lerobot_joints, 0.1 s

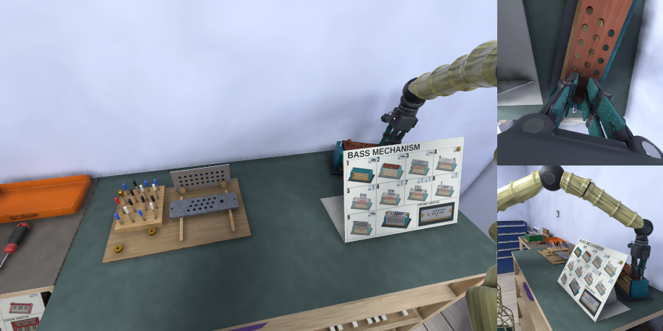R joints 121 32 -2 59 -13 -60 -99, 866 -648 127, 1 5 -100, 97 -23 -1, 19. Torso joints 687. Base. Head -5 41. Camera 135 -9 694, 75 -7 -65, -9 -100 0
{"j1.pos": 120.7, "j2.pos": 32.2, "j3.pos": -1.7, "j4.pos": 58.8, "j5.pos": -13.5, "j6.pos": -59.5, "j7.pos": -99.0, "grip.pos": 17, "t1.pos": 686.9, "forward.pos": 0.0, "left.pos": 0.0, "turn_left.pos": 0.0, "pan.pos": -5.2, "tilt.pos": 40.8}

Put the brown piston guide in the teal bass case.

{"j1.pos": 120.5, "j2.pos": 32.0, "j3.pos": -1.9, "j4.pos": 59.0, "j5.pos": -13.7, "j6.pos": -59.0, "j7.pos": -98.7, "grip.pos": 8, "t1.pos": 687.0, "forward.pos": 0.2, "left.pos": 0.0, "turn_left.pos": 0.0, "pan.pos": -5.2, "tilt.pos": 40.8}
